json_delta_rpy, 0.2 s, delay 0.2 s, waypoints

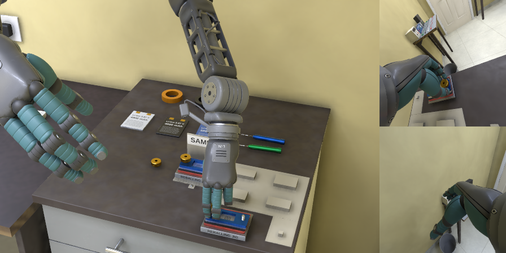R 571 -60 1243, 46 52 -72, 81 -58 10, 96, tips 15 -12 123, 21 106 124, 4 106 125, -13 107 122. L 474 299 848, 0 1 -100, -57 82 1, 26, tips 15 -26 125, 24 -68 126, 6 -67 126, -10 -40 66. Base. Camera 966 -362 1547, -54 65 -53, 77 64 -1

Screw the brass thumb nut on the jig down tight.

{"right": {"position": {"x": 0.1, "y": 0.1, "z": 0.2}}, "left": {"position": {"x": -0.7, "y": -1.4, "z": 0.3}, "rotation": {"roll": -0.4, "pitch": 0.2, "yaw": 24.3}, "thumb": {"thumb_x": -0.1, "thumb_y": -0.1, "thumb_z": 0.0}, "index": {"index_x": 0.0, "index_y": 0.1, "index_z": 0.0}, "middle": {"middle_x": 0.0, "middle_y": -0.1, "middle_z": 0.0}, "ring": {"ring_x": 0.0, "ring_y": 0.2, "ring_z": -0.1}}, "base": {"forward": -0.2, "left": -0.8, "turn_left": 0.0}}
